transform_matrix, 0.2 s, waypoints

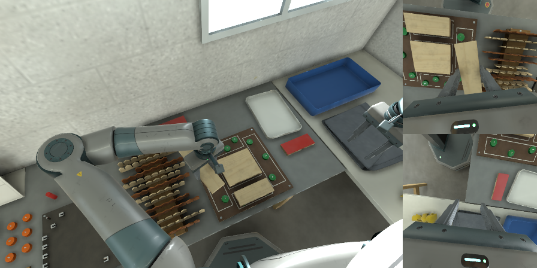R 404 -357 218, 0 0 -100, 97 26 0, 66. L 437 187 129, 0 1 -100, -49 87 1, 57. Base. Camera 134 222 880, 53 -5 -85, -14 -99 -3
right matrix: -0.262 0.965 -0.004 0.404 0.965 0.262 -0.002 -0.357 -0.001 -0.004 -1.000 0.218; gripper: 0.066
left matrix: -0.874 -0.486 0.002 0.437 -0.486 0.874 0.012 0.187 -0.008 0.009 -1.000 0.129; gripper: 0.057
base: 0.000 0.000 0.000

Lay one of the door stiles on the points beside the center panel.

right matrix: -0.261 0.965 -0.004 0.404 0.965 0.261 -0.002 -0.358 -0.001 -0.004 -1.000 0.217
left matrix: -0.942 -0.335 0.001 0.409 -0.335 0.942 0.004 0.144 -0.002 0.003 -1.000 0.098; gripper: 0.044
